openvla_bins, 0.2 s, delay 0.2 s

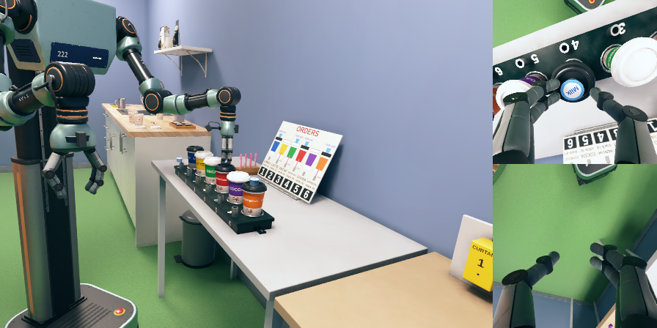R -377 55 727, -7 97 24, 66 -14 74, 45, tips 0 -32 146, 12 31 147, -12 31 147. L -80 -21 1253, -7 97 25, -12 -25 96, 46, tips 0 32 146, 12 -31 147, -12 -31 147. Base. Camera 459, 7 -97 -24

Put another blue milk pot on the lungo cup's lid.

128 128 128 128 128 128 92 128 128 128 128 128 128 128 128 128 140 120 149 127 128 129 97 128 128 128 128 128 128 128 128 128 128 128 128
